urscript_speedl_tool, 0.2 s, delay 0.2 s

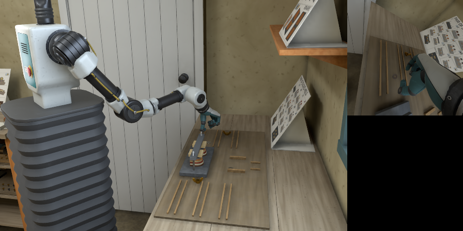R 143 610 1539, -1 100 -1, 70 1 71, 19, tips 17 21 107, 17 67 108, 6 44 74, -10 40 66, -22 39 60. Base. Camera 1486, -1 32 95, 100 4 0

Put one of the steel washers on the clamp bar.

speedl(in_tool([0.002, 0.004, 0.026, 0.00, 0.00, 0.00]), a=5)
rq_move(217)
set_thumb([0.006, 0.022, 0.000])
set_index([-0.002, 0.009, 0.004])
set_middle([0.002, 0.003, 0.006])
set_ring([0.000, 0.000, 0.000])
set_little([0.000, 0.000, 0.000])
set_base([0.000, 0.000, 0.00])
